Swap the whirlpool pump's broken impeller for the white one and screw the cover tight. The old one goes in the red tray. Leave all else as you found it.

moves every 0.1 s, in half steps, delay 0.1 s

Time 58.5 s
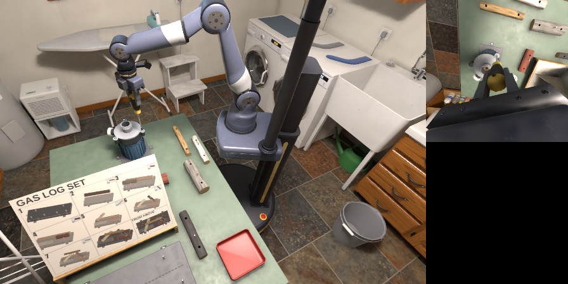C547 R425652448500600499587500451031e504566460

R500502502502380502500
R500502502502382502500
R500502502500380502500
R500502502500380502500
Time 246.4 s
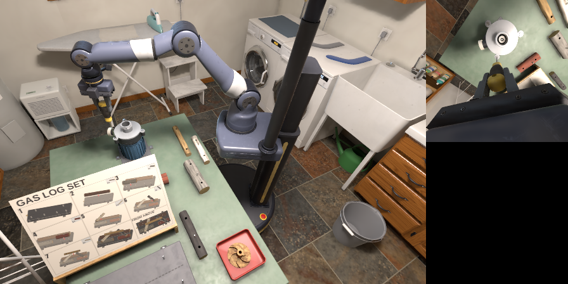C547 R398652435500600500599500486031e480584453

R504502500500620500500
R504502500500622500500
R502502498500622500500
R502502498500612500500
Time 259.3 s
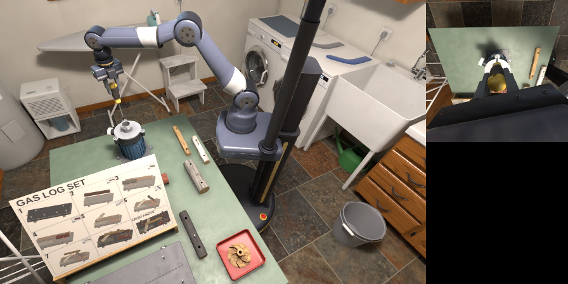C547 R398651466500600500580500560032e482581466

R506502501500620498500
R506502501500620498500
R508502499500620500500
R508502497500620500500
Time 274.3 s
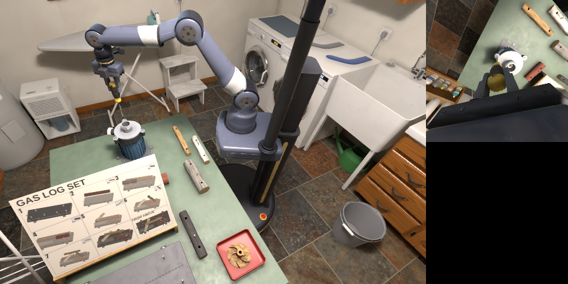C547 R399650466500600500599500489031e483580466

R498498500500380500500
R498500498500390502500
R500506500500430502500
R502514500500482502500
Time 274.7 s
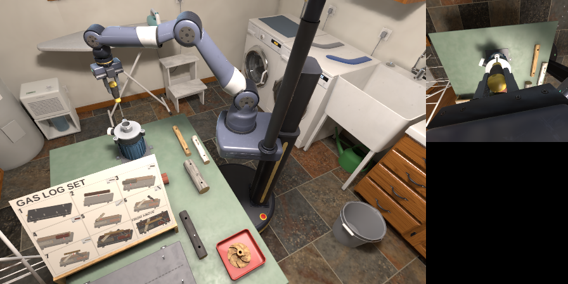C547 R398650466501600500572499569031e482581466

R504512502500546500500
R506504503500594500500
R506504503500614500500
R506504501498620500500
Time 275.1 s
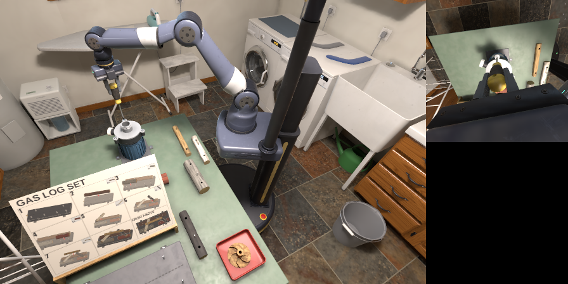C547 R399652466500600501586500551031e482581466

R506504499498622500500
R506504499500620500500
R504504498500618500500
R504504498498620500500
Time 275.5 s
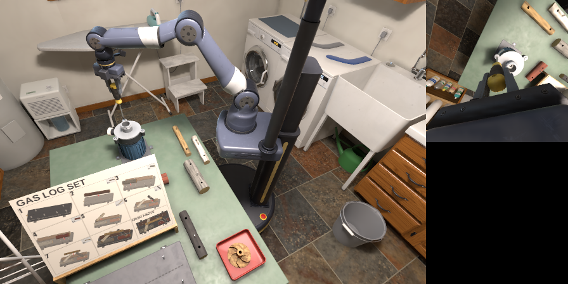C547 R400652466500600500594500465031e483580466

R504504498498622500500
R502504496500620500500
R502504496500618500500
R500504496500620500500
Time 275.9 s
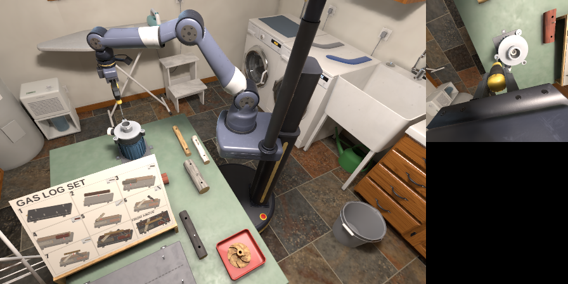C547 R400652465501600500532500405031e483580465

R500504496500622500500
R498504496500622500500
R498504498500622502500
R498504500500620502500
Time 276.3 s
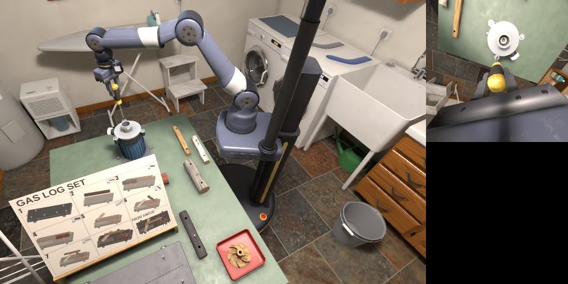C547 R400652464500600500446500416031e483580465

R496504500500620500500
R496504500500618500500
R496504502500620500500
R496504502500622500500
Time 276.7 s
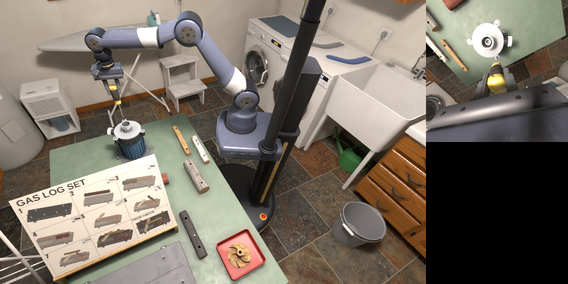C547 R399652464500600500401500487031e482581465

R496504504500622500500
R498504504502614500500
R500504504502570500500
R502502502500526500500
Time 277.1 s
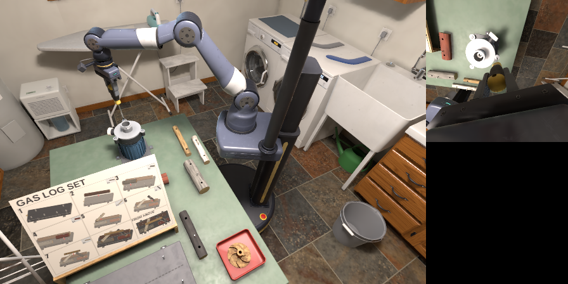C547 R398652464500600500427500568031e481581465

hold
hold
R502492502500504500500
R502484502500500500500
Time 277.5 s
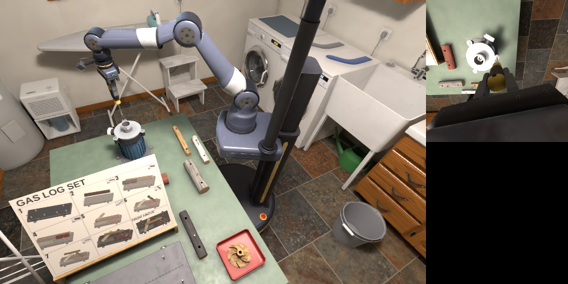C547 R398652464500600500435500576031e482581465

R504484500500458500500
R506492497500408502500
R506498497500386502500
R506498499500382500500
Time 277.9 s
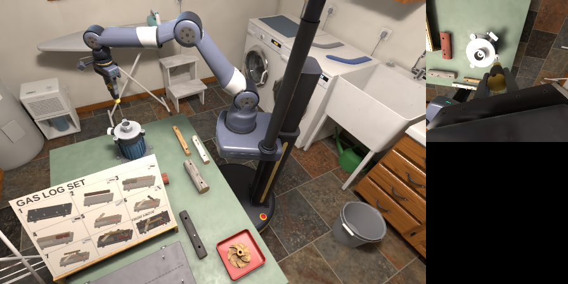C547 R398650464500600500414500551031e482581465

R506498499500382500500
R508498501500382500500
R508498503500380502500
R506498503500380502500
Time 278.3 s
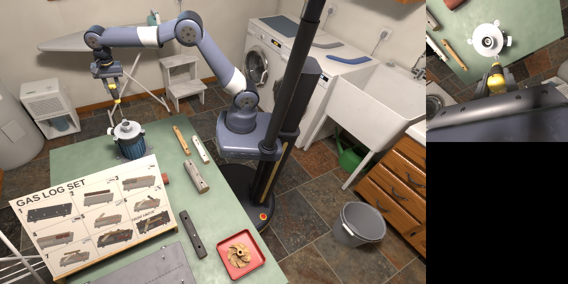C547 R399650464500600500406500465031e483580465

R506498503500380500500
R507498505500380500500
R505498506500382500500
R505498506500382502500
